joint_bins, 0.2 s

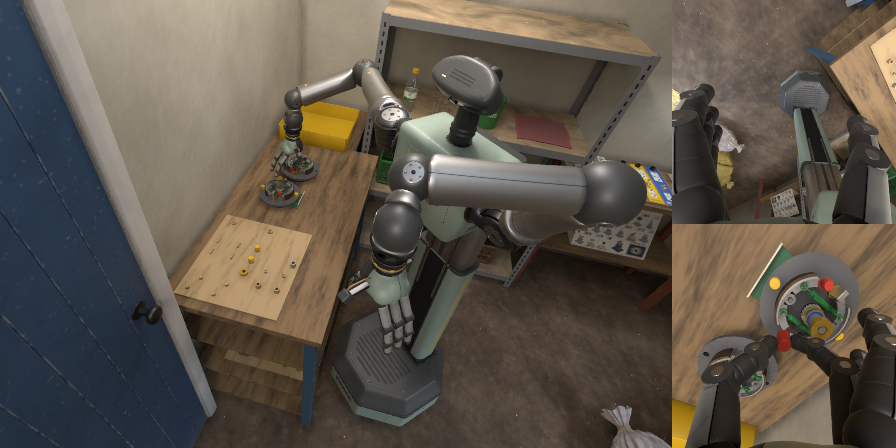R joints 75 115 -96 103 -67 3 81, 221 -655 159, 5 1 -100, 100 -4 4, 9, tips 0 -15 145, 23 77 145, 0 12 146, -23 78 145. L joints 155 32 -138 100 -78 49 -129, 493 265 508, 0 0 -100, 0 -100 0, 126, tips 0 76 145, 23 -74 147, 0 -74 147, -23 -74 147. Torso joints 844. Base. Camera 809 546 1135, -42 -58 -70, -85 52 8

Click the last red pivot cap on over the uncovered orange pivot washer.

129 136 112 106 141 135 99 0 128 128 128 128 128 128 128 128 128 128 128 128 127 128 128 128 129 127 129 255 128 128 128 128 128 128 128 128 128 128 128 128 129 128 128 128
